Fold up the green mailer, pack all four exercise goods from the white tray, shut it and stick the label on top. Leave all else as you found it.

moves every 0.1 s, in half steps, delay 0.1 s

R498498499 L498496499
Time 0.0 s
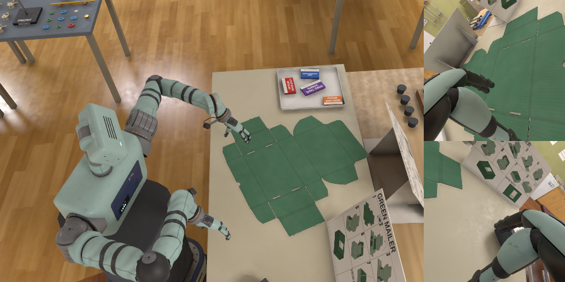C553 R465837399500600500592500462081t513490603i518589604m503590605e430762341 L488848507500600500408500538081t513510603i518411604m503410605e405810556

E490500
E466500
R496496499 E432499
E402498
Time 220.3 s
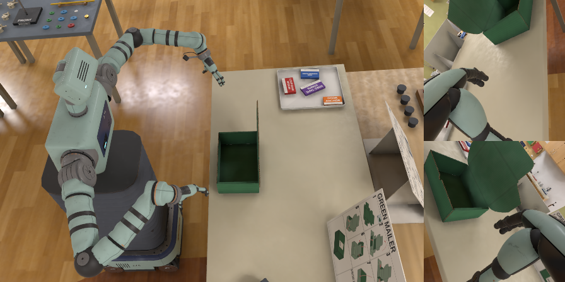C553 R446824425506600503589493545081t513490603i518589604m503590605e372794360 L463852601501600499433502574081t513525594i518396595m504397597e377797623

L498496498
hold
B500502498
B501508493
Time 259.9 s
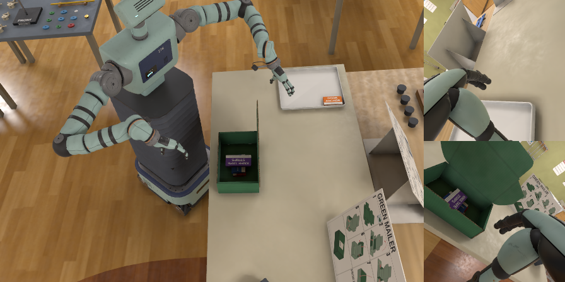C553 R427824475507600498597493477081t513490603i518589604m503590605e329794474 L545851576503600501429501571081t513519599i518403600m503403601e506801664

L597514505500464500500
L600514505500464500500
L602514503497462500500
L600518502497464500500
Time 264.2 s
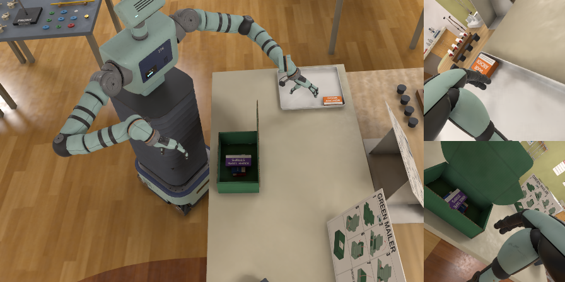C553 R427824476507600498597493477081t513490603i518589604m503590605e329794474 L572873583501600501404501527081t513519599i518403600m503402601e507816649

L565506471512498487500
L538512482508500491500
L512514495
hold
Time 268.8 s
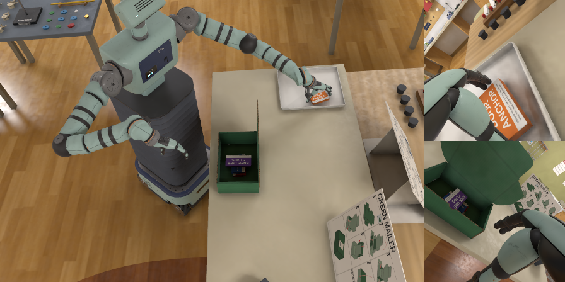C553 R427824475507600498597493477081t513490603i518589604m503590605e329794474 L588876580501600501405501470081t513517600i517405601m504404603e508816619

Lt500492504i500513503m500513502
Lt500500499i500498500m500506501
Lt500501499i500498499m499500500
Lt500489504i500502501m499500500
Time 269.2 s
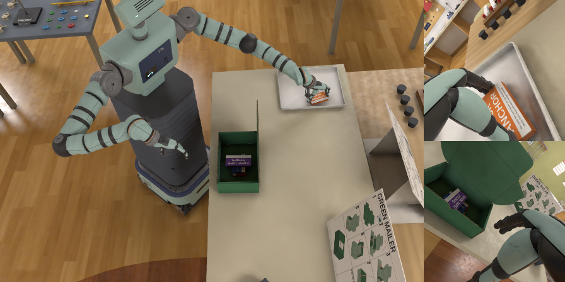C553 R427824475507600498597493477081t513490603i518589604m503590605e329794474 L588876580501600501405501470081t512515601i517415606m504417606e508816619

Lt501479506i500509502m500503500
Lt501486504i500505501m500503500
Lt501490502
L499486501t500491502i500506501m500505500
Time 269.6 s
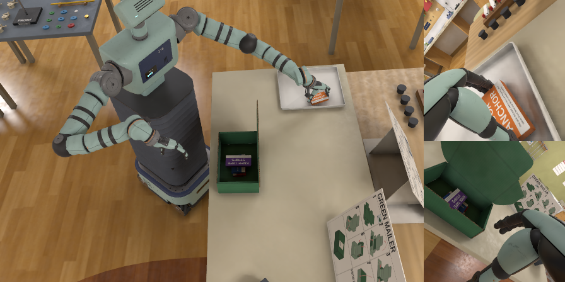C553 R427824475507600498597493477081t513490603i518589604m503590605e329794474 L588876580501600501405501470081t513511603i518415605m503416605e508816619

L499464501t500490503i500507502
L497442503t500484504i500512501m500510500
L497424503t500482504
L497434503t500480504i500512501
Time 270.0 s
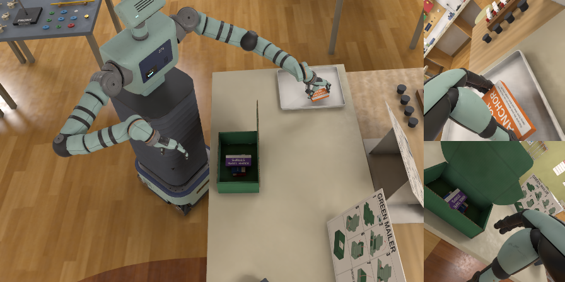C553 R427824475507600498597493477081t513490603i518589604m503590605e329794474 L588867580501600501405501470081t513512603i518417606m503417605e509815622

L499468501t500478504m500509500
Lt500477504i500512501m500510500
L499496501
Lt500476504i500514502m500511500
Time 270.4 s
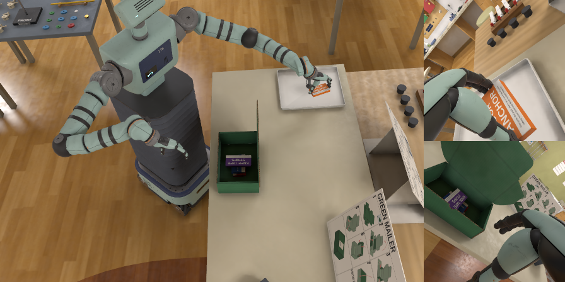C553 R427824475507600498597493477081t513490603i518589604m503590605e329794474 L588861580501600501405501470081t513511603i518417605m503417605e510813624

Lt500475504
Lt500473504i500515502m500512500
hold
L497498503
hold
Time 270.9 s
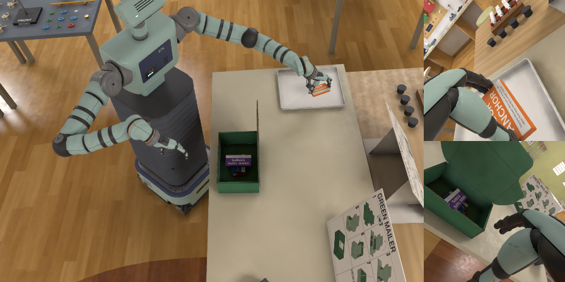C553 R427824475507600498597493477081t513490603i518589604m503590605e329794474 L588861580501600501405501470081t513511603i518417605m503417605e510813624

hold
hold
L465488499500516500500e500504543
L431480497499532499500
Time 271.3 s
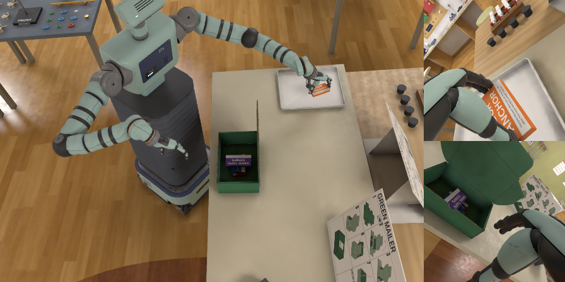C553 R427824475507600498597493477081t513490603i518589604m503590605e329794474 L587861580501600501404501472081t513511603i518417605m503417605e510813624

L418478498499536501500
L419476497499536501500
L419478497499538501500
L421480495500538503500
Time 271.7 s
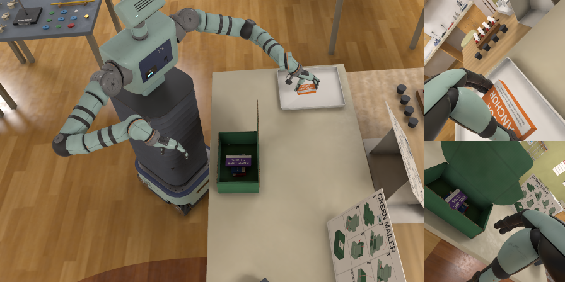C553 R427824476507600498597493477081t513490603i518589604m503590605e329794474 L570857579502600500400502499081t513511603i518417605m503417605e509815642

L421480495500538503500
L421480495501538501500t499474504i499516502
L424482495501538501500
L427484496500536503500
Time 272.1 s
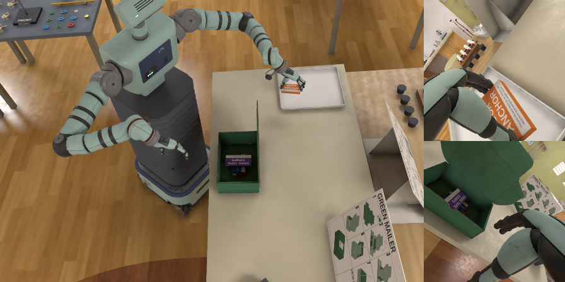C553 R427824475507600498597493477081t513490603i518589604m503590605e329794474 L553853577503600500404502528081t513511603i517417605m503417605e506813654

L428486497500536503500
L429488496500538503500
L429490496500538503500
L431490497499538501500
